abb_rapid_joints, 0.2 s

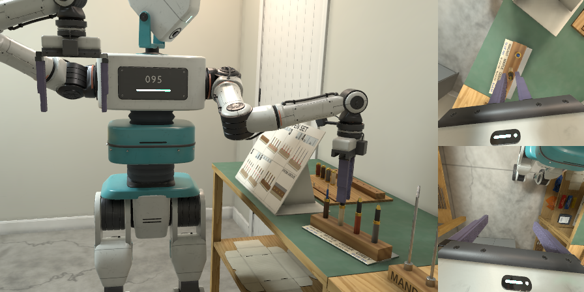R joints 126 49 -90 113 -57 105 -112, 350 -200 351, 0 0 -100, 0 100 0, 128. L joints 74 -9 75 93 -75 -103 -36, 417 497 121, 0 0 -100, -71 71 0, 24. Torso joints 389. Base. Camera 1437 -66 486, -96 20 -21, 20 98 3
T_ROB_R: MoveAbsJ [126.0,48.7,-90.2,112.6,-57.0,104.8,-111.7], vmax, fine, tool0;
T_ROB_R: g_MoveTo 128.0;
T_ROB_L: MoveAbsJ [74.5,-9.1,74.5,93.4,-75.0,-103.4,-35.6], vmax, fine, tool0;
T_ROB_L: g_MoveTo 24.3;
Set_torso [389.1];
Set_base [0.0,0.0,0.0];

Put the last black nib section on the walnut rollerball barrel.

T_ROB_L: MoveAbsJ [80.3,-9.3,75.8,93.3,-80.8,-103.0,-31.9], vmax, fine, tool0;
Set_base [0.3,0.0,0.0];
